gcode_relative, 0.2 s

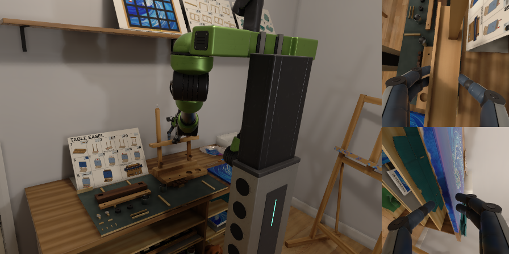R 221 -467 11, 88 -33 -35, 32 -13 94, 38, tips 0 -28 145, 12 27 146, -12 27 146. L 614 -73 224, -19 42 -89, 98 1 -21, 46, tips 0 31 145, 12 -32 146, -12 -32 147. Base. Camera -619 762 773, 75 -59 -29, -61 -79 6

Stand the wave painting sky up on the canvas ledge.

T1 G91 G1 X0.0 Y0.0 Z0.0 A0.0 B0.0 C0.0 S38.8
T2 G91 G1 X-6.8 Y0.3 Z-42.0 A0.0 B0.0 C0.0 S30.8
